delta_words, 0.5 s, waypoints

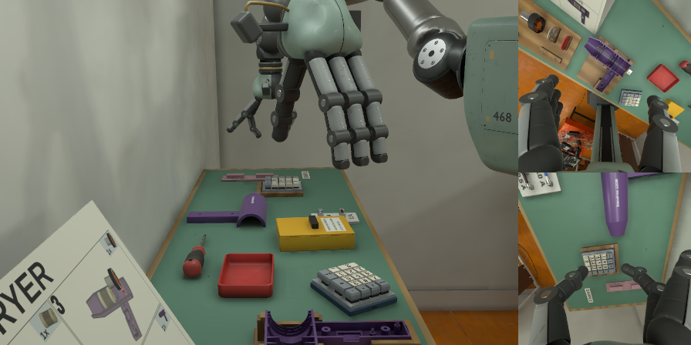R 26 228 1311, -1 100 0, -100 -1 8, 49, tips 0 -34 145, 23 103 129, 0 33 146, -23 102 130. L 58 104 549, 0 100 0, -48 0 88, 126, tips 0 76 145, 23 -74 147, 0 -74 147, -23 -74 147. Base. Camera 407, -1 25 97, 100 2 0

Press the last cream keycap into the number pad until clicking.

done
